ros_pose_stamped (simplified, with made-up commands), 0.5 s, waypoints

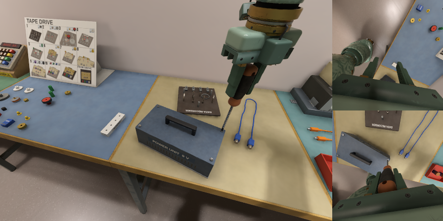R 469 -164 1071, 0 1 -100, 24 -97 -1, 32. L 439 361 1123, -1 -1 -100, 100 0 -1, 50. Base. Head 0 43. Camera 205 0 1252, 73 0 -68, 0 -100 0
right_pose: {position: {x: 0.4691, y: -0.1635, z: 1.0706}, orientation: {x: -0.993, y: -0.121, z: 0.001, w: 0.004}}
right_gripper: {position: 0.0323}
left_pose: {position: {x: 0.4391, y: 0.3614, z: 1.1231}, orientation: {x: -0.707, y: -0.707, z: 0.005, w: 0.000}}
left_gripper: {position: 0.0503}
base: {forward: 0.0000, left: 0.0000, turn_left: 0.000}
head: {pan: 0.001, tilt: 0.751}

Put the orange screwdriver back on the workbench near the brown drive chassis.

right_pose: {position: {x: 0.4716, y: -0.1552, z: 1.1167}, orientation: {x: -0.993, y: -0.120, z: 0.000, w: 0.004}}
right_gripper: {position: 0.0000}
left_pose: {position: {x: 0.4393, y: 0.3614, z: 1.1229}, orientation: {x: -0.707, y: -0.707, z: 0.005, w: 0.001}}
